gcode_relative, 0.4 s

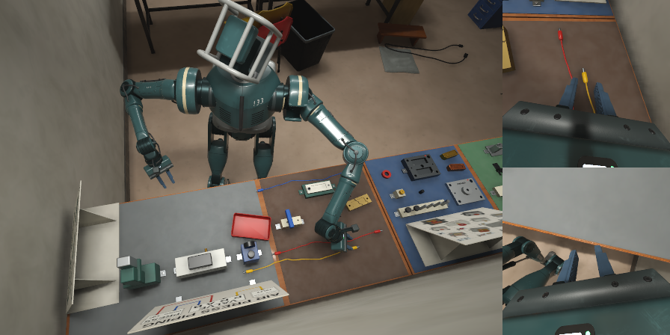R 320 -316 62, 39 32 -86, 64 -76 1, 32. L 549 487 75, 7 70 -71, 100 -10 0, 32. Base. Camera 811 23 1223, -46 3 -89, -4 100 5

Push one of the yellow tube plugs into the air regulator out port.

T2 G91 G1 X3.0 Y8.0 Z-11.3
